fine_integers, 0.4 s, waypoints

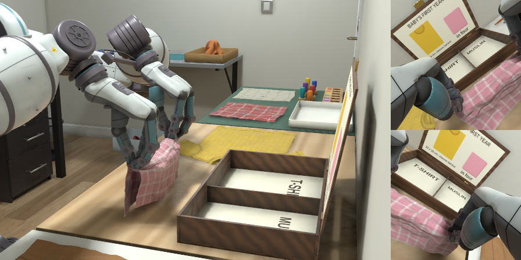R 680 -113 124, 4 0 -100, 100 1 4, 0, tips 21 47 153, 30 61 154, 7 62 153. L 685 88 125, 4 0 -100, -99 12 -4, 0, tips 22 -48 153, 30 -59 154, 9 -61 155. Base. Camera 1055 -945 438, -28 92 -27, 96 29 0
67968,-11259,12409,21935,22110,414,0,2075,4748,15304,3048,6071,15435,653,6180,15311,68469,8813,12469,-20690,23227,-438,0,2234,-4814,15299,3032,-5929,15385,931,-6144,15461,0,0,0

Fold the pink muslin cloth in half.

69133,-11281,13301,20990,21354,2133,49,2629,8543,13454,2741,3515,14167,694,5238,14757,69501,8936,13407,-19895,22341,-2308,0,2623,-8453,13568,2774,-3550,14153,731,-4820,14721,2,-4,1
